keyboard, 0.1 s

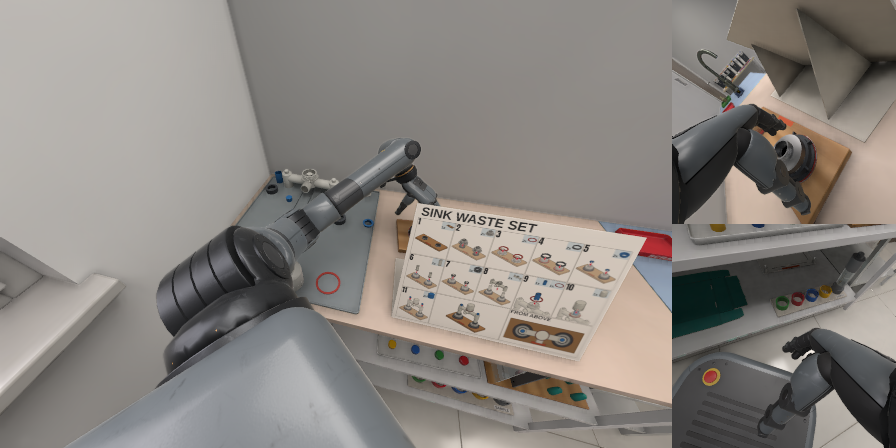R 152 982 -51, -52 85 9, 78 43 46, 96, tips 17 -13 122, 29 106 123, 6 107 125, -18 107 121. L 257 498 511, 9 100 1, -84 7 54, 96, tips 17 14 122, 29 -103 125, 6 -106 125, -13 -40 66. Base. Head 54 46. Camera 1419, 0 72 70, 100 0 0

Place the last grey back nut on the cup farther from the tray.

L> a23 f1 s3 k1 q4 B 0 0 0.1
